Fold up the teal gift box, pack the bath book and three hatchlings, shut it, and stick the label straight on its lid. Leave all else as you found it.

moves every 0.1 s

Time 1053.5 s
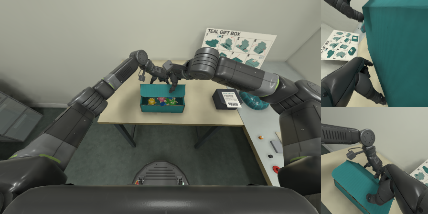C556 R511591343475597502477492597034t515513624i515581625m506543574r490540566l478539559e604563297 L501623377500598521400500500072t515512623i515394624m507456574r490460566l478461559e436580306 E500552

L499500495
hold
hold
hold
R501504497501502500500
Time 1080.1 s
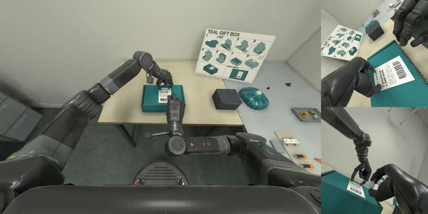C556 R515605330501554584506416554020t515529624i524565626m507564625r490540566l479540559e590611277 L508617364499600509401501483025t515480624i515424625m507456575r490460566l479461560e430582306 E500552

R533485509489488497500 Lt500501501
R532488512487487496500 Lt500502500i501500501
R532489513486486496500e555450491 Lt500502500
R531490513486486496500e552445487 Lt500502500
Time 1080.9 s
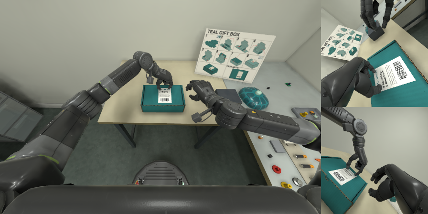C556 R540599340481581555470442576020t515529624i524565626m507564625r490540566l479540559e628573266 L508617364499600509401501483025t516481624i515425625m507456575r490460566l479461560e430582305 E500552

R528496517488485495500
R526497517489485495500
R524496516490486495500 Lt499503501
R522497514491487496500 Li501496501
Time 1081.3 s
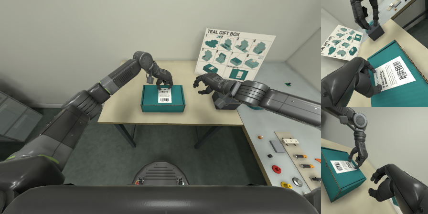C556 R551598346479590538451456575020t515529624i524565626m507564625r490540566l479540559e634560260 L508617364499600509401501483025t516481624i515425625m507456575r490460566l479461560e429582305 E500552

R520497513491488496500 Li500496501
R519498513492489496500
R511497508494493497500
R504499503497497499500 Lt498504500
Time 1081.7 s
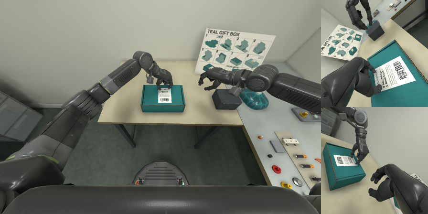C556 R557597349479594527440466572020t515529624i524565626m507564625r490540566l479540559e634554261 L508617364499600509401501483025t516481625i515426626m507456575r490460566l479461560e429582305 E500552

Li500495500
hold
Lt498504500
Li500495501
Lt498505501
R497500501
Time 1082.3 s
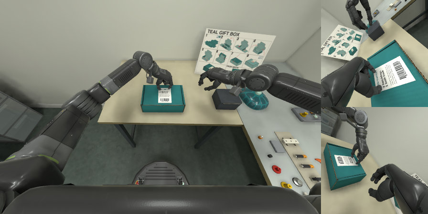C556 R557598349478594527440466572020t515529624i524565626m507564625r490540566l479540559e634554261 L508617364499600509401501483027t515482624i515425625m507456575r490460566l479461560e429582305 E500552

hold
hold
Lt499504500i500495500
hold
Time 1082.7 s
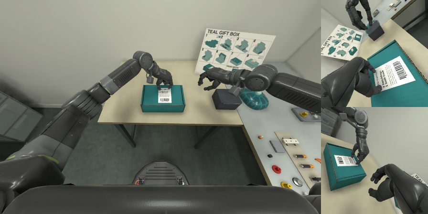C556 R557598349478594526440466572020t515529624i524565626m507564625r490540566l479540559e633554262 L508617364499600509401501483027t514482625i515425625m507456575r490460566l479461560e429582305 E500552

Li500494500
L498506499
L498499495
L498492490t500504500e492496500
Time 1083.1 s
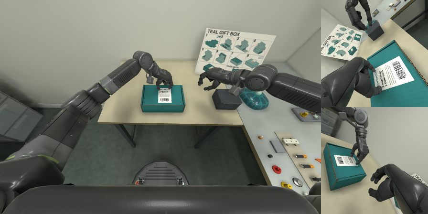C556 R557598349478594526440466572020t515529624i524565626m507564625r490540566l479540559e633554261 L507616363498600509401500483032t514485625i515420625m507456575r490460566l479461560e429582305 E500552

L498488484t501499500i501500501
L498489481t502489499i501511499m500500498r500500499l500500499
L499498480t502478496i502522496m500500497r500500497l500500497
L499505484t500499500i499502500m499500500r499500500l501500500
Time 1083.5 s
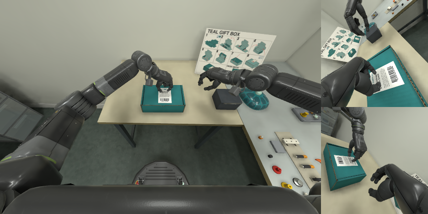C556 R557598349478594526440466572020t515529624i524565626m507564625r490540566l479540559e634554261 L507614356498600509401500483010t516471623i516435624m507456572r490460564l479461558e424582304 E500552

L499509491t500508501i499492501r500500501l500500501
L499509497m500500502
L499508499
L499504498t500501500
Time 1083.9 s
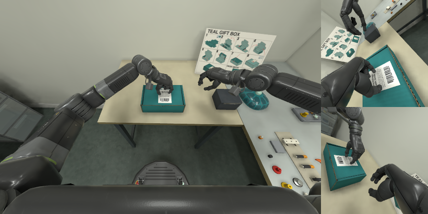C556 R557598349478594526440466572020t515529624i524565626m507564625r490540566l479540559e634554261 L507617354499600509401500483026t515482624i515425625m506456574r490460566l478461559e423584303 E500552

L498497494
L499490489t500501500
L499487484
L499490481
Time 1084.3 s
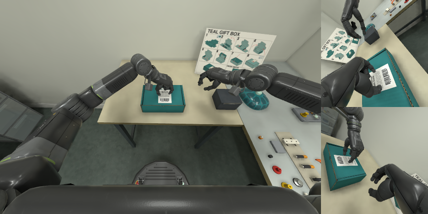C556 R557598349478594526440466572020t515529624i524565626m507564625r490540566l479540559e633554261 L507614349498600509401500483027t515482624i515424625m506456574r490460566l478461559e422583302 E500552

L499499481
L499506486
L499509492
L499509496
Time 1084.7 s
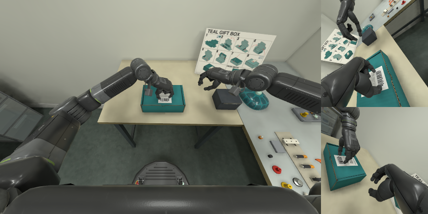C556 R557598349478594526440466572020t515529624i524565626m507564625r490540566l479540559e634554261 L507616345498600509401500483027t515482624i515424625m506456574r490460566l478461559e419585300 E500552

L499507498
L499506499
hold
hold
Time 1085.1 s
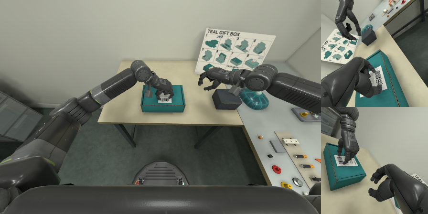C556 R557598349478594526440466572020t515529624i524565626m507564625r490540566l479540559e634554262 L507617345499600509401501483027t515482624i515424625m506456574r490460566l478461559e419586300 E500552

hold
L499493499t500499500
L498481499
L492470500500499499500
L483469500500497498500
